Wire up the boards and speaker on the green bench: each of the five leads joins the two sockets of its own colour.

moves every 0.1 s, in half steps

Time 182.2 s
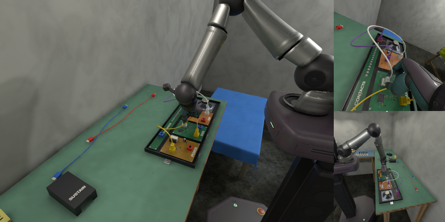C532 R525627436486598514563498578002t510534623i517556625m506545563r490543556l478542551e555504436

R500518494506512495500
R500516497504490496500
R501514501500476500500
R503514503496476501500
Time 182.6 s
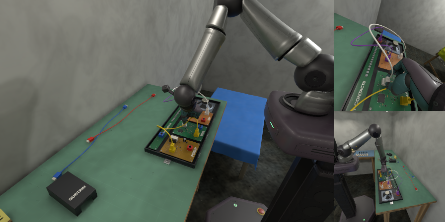C532 R525627435487598516561495579002t510534623i517556625m506545563r490543556l478542551e553505435

hold
hold
hold
hold
R501514501500498500500
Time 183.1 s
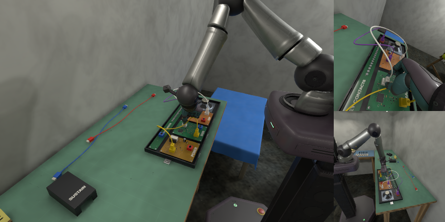C532 R525627435486598514556496583002t511533623i517556625m506545563r490543556l478542551e554504435

R501516501501486499500
R501518504501476499500
R500518506496478501500
R500518506490490504500
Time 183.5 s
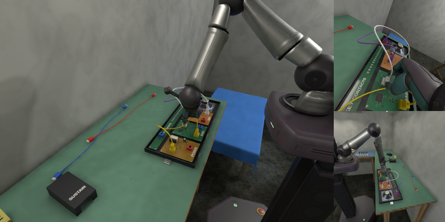C532 R525628436485598513548496588002t512533624i516556625m506545563r490543556l478542551e554504435

R498516504491512502500
R497516500496528501500
R497516497497540500500
R496518496496540501500
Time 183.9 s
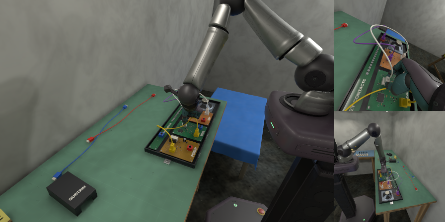C532 R525628436485598511558500581002t511533623i516556625m506545563r490543556l478542551e555505436

R497518494500528497500
R497520494506512495500
R500520497504492496500
R500520500500476500500
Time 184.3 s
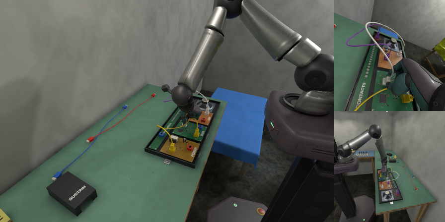C532 R525629436487598515566497575001t509534623i517557625m506545563r490543556l478542551e553507435

R501518501496476501500
hold
hold
hold
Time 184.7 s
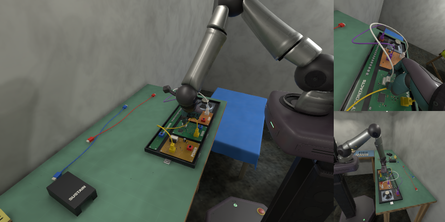C532 R525629436485598512559499581002t510534623i517557625m506545563r490543556l478542551e554505435

R500502500
hold
R500498500
R500492500
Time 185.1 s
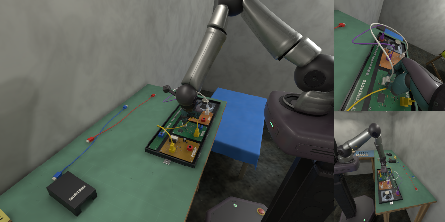C532 R525628436486598512558499581002t510534623i517557625m506545563r490543556l478542551e554505435

R500492500
hold
hold
R503498500500500500500
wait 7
Rt509537483i507464480
Rt509532486i506469483m500500501r500499501
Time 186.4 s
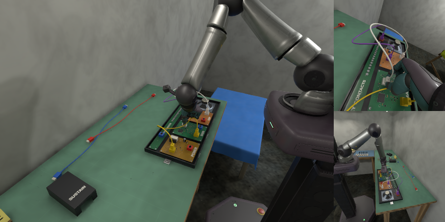C532 R525628436486598512559499581002t510533623i517556625m506545563r490543556l478542551e555504435

R500496500t507516495i502486494m500500504r500498504l500500503
R499496499t505498500i499506499m500499509r500498508l501498506
Rt505492501i498512500m500499506r500498508l501498507
R500496500t506491501i499512500m500500503
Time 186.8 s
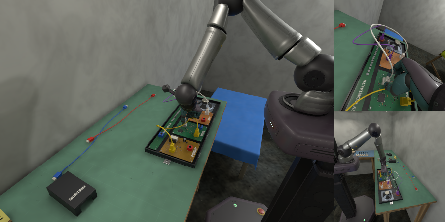C532 R525628436486598512559499581010t514528624i515565625m506544570r490540564l479540558e555504435

Rm500500502l500499503
Rt501498500i500502500r500500501
Rm500500502
Rt499501500m500500502
Ri500499500m500500502
R504498499
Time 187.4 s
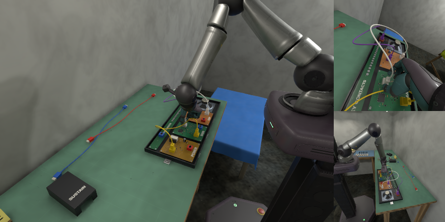C532 R525628436486598512559499581016t515525624i515569625m506543574r490540566l479539560e555504435

R506494497
R513482496
R522466491
R522446482
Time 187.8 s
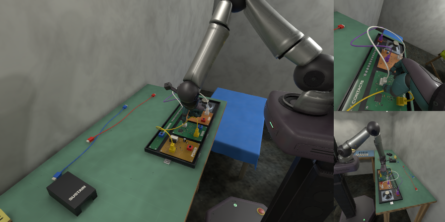C532 R527624435486598512558499581016t515525624i515569625m506543574r490540566l479539560e556502435

R512428472
R494410462
R478394452
R468384448
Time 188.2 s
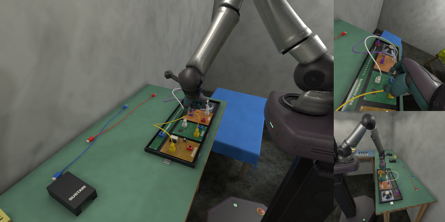C532 R526608428486598512559499581016t515525624i515569625m506543574r490540566l479539560e562491430

R467380449
R472394458e538452468
R481418471e532466479
R491448484
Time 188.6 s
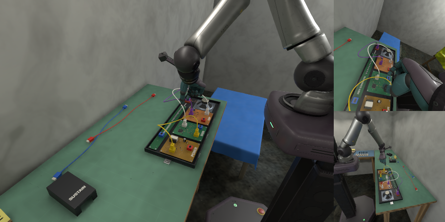C532 R521591421486598512559499581016t515525624i515569625m506543574r490540566l479539560e569482423

hold
R499490499
hold
hold
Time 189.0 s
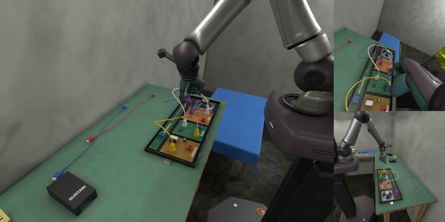C532 R520589421486598512559499581016t515525624i515569625m506543574r490540566l479539560e570481423

hold
hold
hold
R504500502
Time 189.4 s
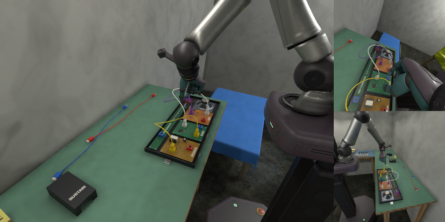C532 R520589421486598512559499581016t515525624i515569625m506543574r490540566l479539560e570481423

hold
hold
R501498501
hold
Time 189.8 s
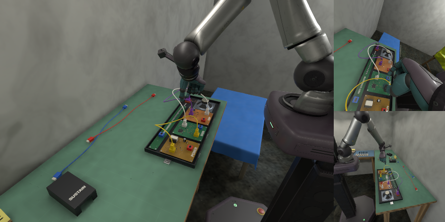C532 R520589421486598512559499581016t515525624i515569625m506543574r490540566l479539560e571481423

hold
hold
hold
hold
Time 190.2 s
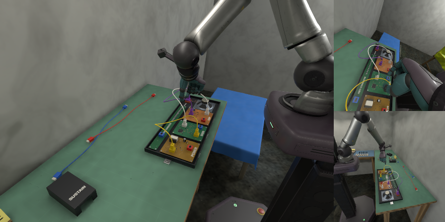C532 R520589421486598512559499581016t515525624i515569625m506543574r490540566l479539560e571481423

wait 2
R498500513501492499500
R492500527502484496500
R479500554502470487500
R469500578502456482500
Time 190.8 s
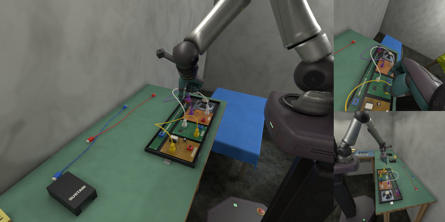C532 R519589425488599511551497586016t515525624i515569625m506543574r490540566l479539560e571481424

R462502598504446478500
R459502606505442476500
R459502609507440475500
R456500611507438475500
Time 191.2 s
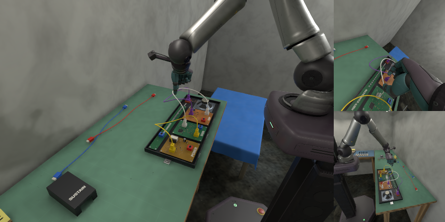C532 R512590442499599511519489598016t515525624i515569625m506543574r490540566l479539560e573483429

R454502613507436475500
R454504613507436475500
R456512614505438476500
R454524613505440476500
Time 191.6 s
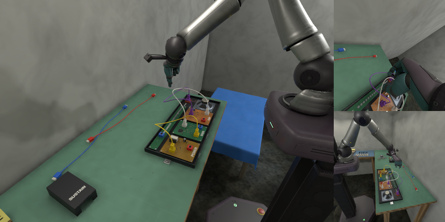C532 R505590459508599515485486598016t515525624i515569625m506543574r490540566l479539560e575486435

R453540617505440476500e498552557
R450554620507440478500e492564562
R451562624507440478500
R451566624505442479500
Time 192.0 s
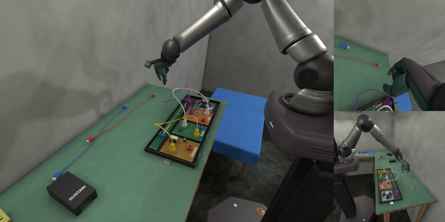C532 R496599483517596523446490583016t515525624i515569625m506543574r490540566l479539560e574496445

R451568624505442479500
R451570621505442479500
R459574609506448480500
R467578591505456485500
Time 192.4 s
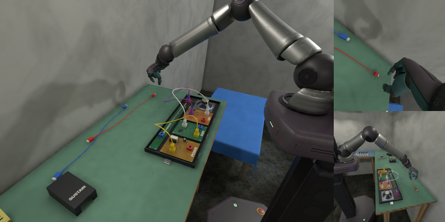C532 R488609502521593531423497564016t515525624i515569625m506543574r490540566l479539560e571512454

R476580560505470490500
R486580532502484496500
R494566511
R499548501
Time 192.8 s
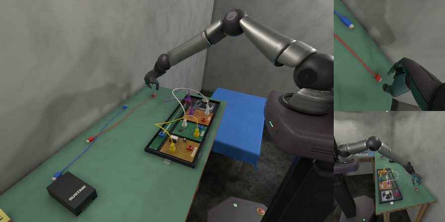C532 R484625512521591536413501550016t515525624i515569625m506543574r490540566l479539560e567526458

R501524499
R500510497
hold
hold
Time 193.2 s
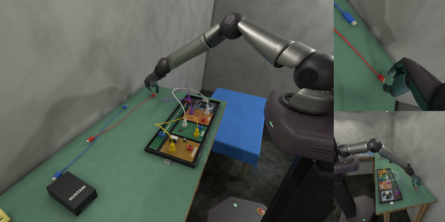C532 R484628512521591536413501550016t515525624i515569625m506543574r490540566l479539560e566528458

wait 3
R503496497
R502496496
hold
hold
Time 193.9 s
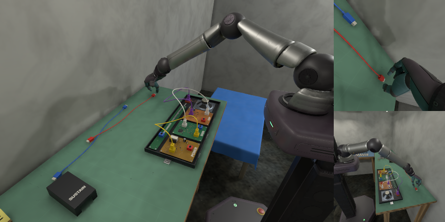C532 R484628512521591536413501550016t515525624i515569625m506543574r490540566l479539560e566528458

R499502496509498495500
R496508496520498489500
R492516494536498480500e445520467
R489524494548498475500e434536458
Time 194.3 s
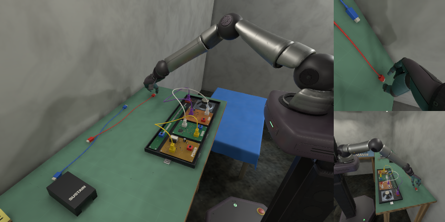C532 R484629512526586545413501549016t515525624i515569625m506543574r490540566l479539560e562529455

R487528495546498476500e432546456
R490532495538498482500
R496528498522498488500
R500524497
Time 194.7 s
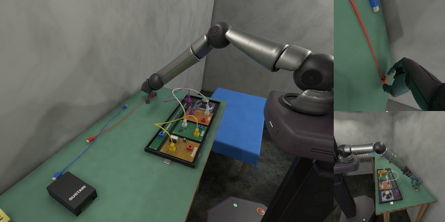C532 R482634512535570563412500548016t515525624i515569625m506543574r490540566l479539560e552536449

R501514499504500499500
hold
hold
hold
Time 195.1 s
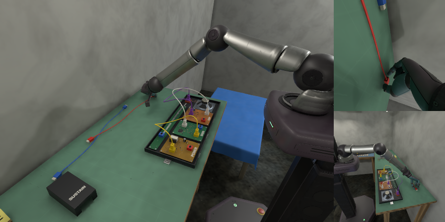C532 R482636512535568564412500548016t515525624i515569625m506543574r490540566l479539560e551538448

Rt500505500i500496500
hold
Ri500495500
Rt500504500i500495500
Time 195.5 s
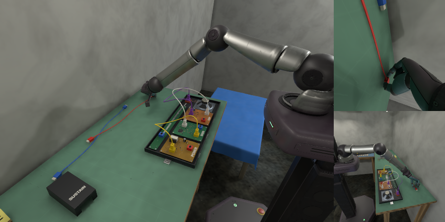C532 R482636512535568564412500548009t515530624i515564625m506543574r490540566l479539560e551538448

Rt500504500i500495500
Rt500504500i500495500
Rt500504500i500495500
Rt501504499i501496499
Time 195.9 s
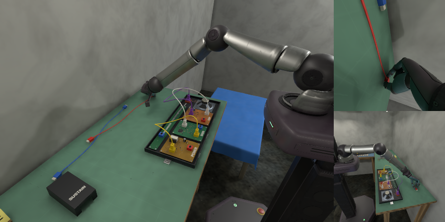C532 R482636512535568564412500548004t515532625i515561626m506543574r490540566l479539560e551538448

Rt501510496i502490496m500500498r500500498l500501498
Rt502516494i503484494m500500497r500500497l501500497
R503496500t501516494i502484494m500500497l501501497
R503488500t501516495i502484494m500500497r500500497l501501497
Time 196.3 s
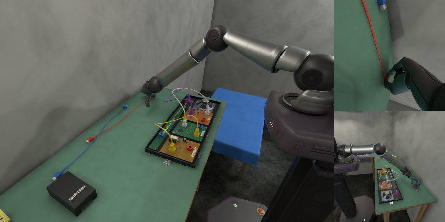C532 R482636512535568564412500548002t515534624i516559625m506544571r490540563l479540557e551538448

R503476500m500500497r500500497
R501458499i503484494m500500497r500500497l500500498
R501444499t502516495m500500497r500500497l500500498
R501454499
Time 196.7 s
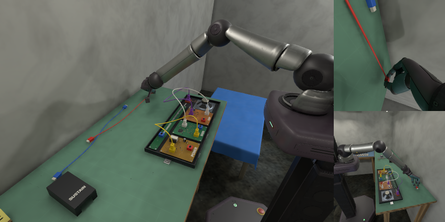C532 R482629512535568564412500548002t515534624i516559625m507544567r490540559l479540554e552533448

Rm500500497r500501497l500501498
hold
Rm500500497l500501498
Rm500501498r499501499
hold
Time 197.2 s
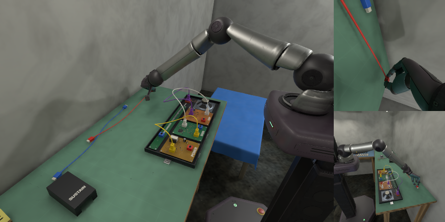C532 R482627512535568564412500548003t515534624i516560625m507544564r490541556l478541551e553531448

R506490495499502501500t502513496i502486495m500501499r499502499
R513478488493508504500t502512497i502488496
R526452476485518511500t501510497i501489496
R544426462477530519500i501490497
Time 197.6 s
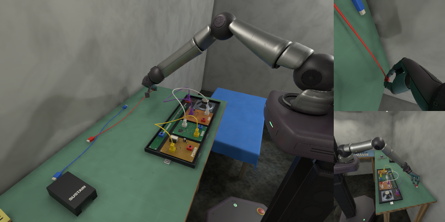C532 R484623510536573558415499553004t515534624i516560625m507545563r490543556l478542551e555527448

R557408447471538527500t501509497
R568404440466546534500i501491497
R572410436466548540500e587400506
R573418438467550544500t501508498
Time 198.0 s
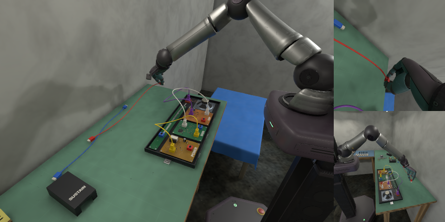C532 R495608499531589534433495574004t515533624i516560625m507545563r490543556l478542551e567509450

R573424438470550544500
R572428436470550544500i501492498
R573430435470550544500
R573434435471550546500
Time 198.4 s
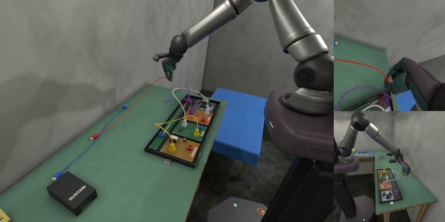C532 R507596488512599511459495591004t515533624i516560626m507545563r490543556l478542551e582493447

R579444432475550547500
R584460426484550550500
R588480419491550552500e565434440
R591498413498550554500e549450447
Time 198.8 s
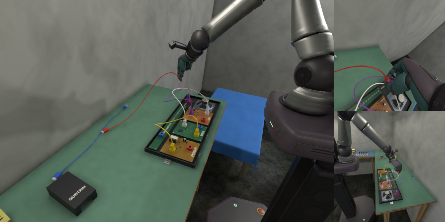C532 R520590474483598503489495599004t515533624i516560626m507545563r490543556l478542551e596480438

R593510412502550552500e537466460
R593516412503550554500e525482480
R591516410503550554500e511498500
R590516412505550555500e496516522
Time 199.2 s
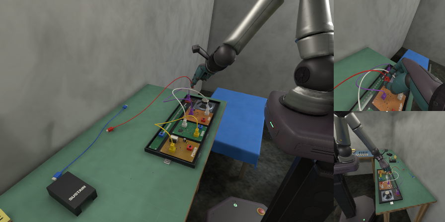C532 R535592460456588515520494598004t515533624i516560626m507545563r490543556l478542551e601476434

R581524417504546551500e471542548
R569538428504540545500
R552560447503530533500
R530588467502518520500
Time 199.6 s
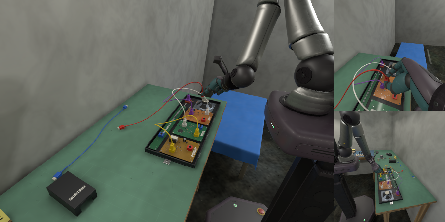C532 R546599449440575528542499591004t515533624i516560626m507545563r490543556l478542551e593486444

R513608485501510510500
R506616495e415652570
R504602499e439632548
R504576499
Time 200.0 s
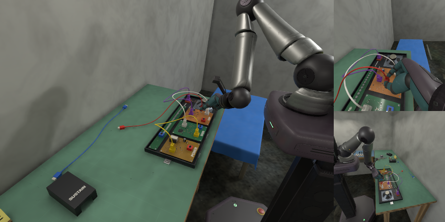C532 R547618448439573530545500589004t515533624i516560626m507545563r490543556l478542551e578511457

R503546497
hold
hold
hold
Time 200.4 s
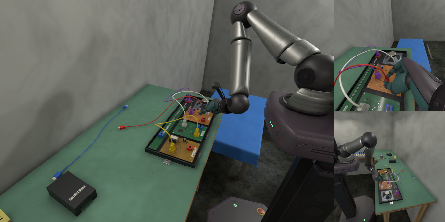C532 R547622447439573530545500589004t515533624i516560626m507545563r490543556l478542551e575518459

R503500500
hold
hold
R503514500503498503500
R503528500504498502500t500506498i501492497
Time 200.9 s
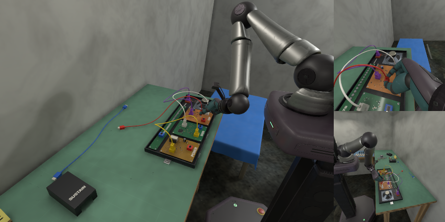C532 R547623448439573530545500590004t515533624i516560626m507545563r490543556l478542551e575519459

R501524499496500484500i501493497m500500501r500500501
R500510500487502463500i501493498l500500501
R499496501479502448500i501494498
R497492500474500442500t501506499m500499501r500500501e524414470
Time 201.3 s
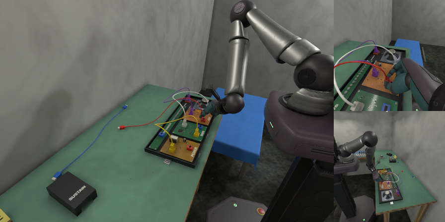C532 R547626448452584527545497589004t515533624i516560625m507545564r490543557l478542552e574515457

R497492500473500441500i501494498e522426471
R494494500473502441500m500500501l501499501e512446475
R493496501473502441500
R490496501474502445500i501495499m500500501r500499501
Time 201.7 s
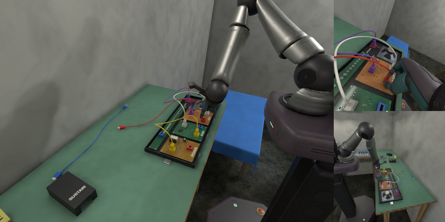C532 R547626448480597515544495590004t515533625i516559625m507544564r490543558l478541552e576505453

R494490500480500464500
R500486497491500484500
R512484495501500501500
R519488491504500510500
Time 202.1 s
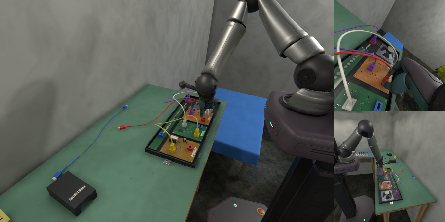C532 R547624447499600505544496590004t515533624i516560626m507544565r490542558l479541553e577502451

R520494489505500512500
R519498491
R513500493
R509500498501500501500
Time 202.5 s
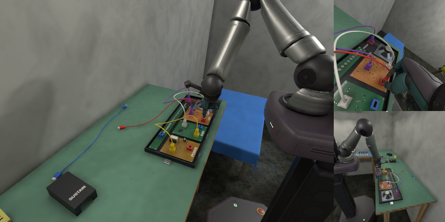C532 R550624446494600507544496590004t515533624i516560626m507544565r490542558l479541553e578501451

hold
hold
hold
hold
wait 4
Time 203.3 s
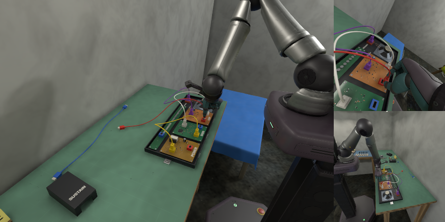C532 R550624446494600508544496590004t515533624i516560626m507544565r490542558l479541553e578501451

R503500497504502513500
R503502497508506520500
R504506496508506520500
R504508499
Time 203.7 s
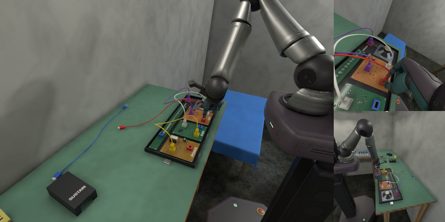C532 R550624446485598511547497588004t515533624i516560626m507544565r490542558l479541553e577502451

R503508500
R503506500
R501504499
R500504497
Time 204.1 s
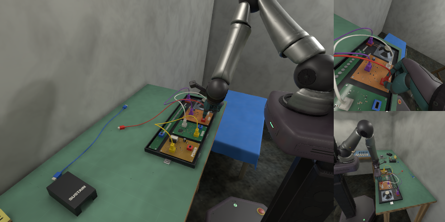C532 R550625446484598512547497588004t515533624i516560626m507544565r490542558l479541553e577503452

hold
R501504499
hold
hold
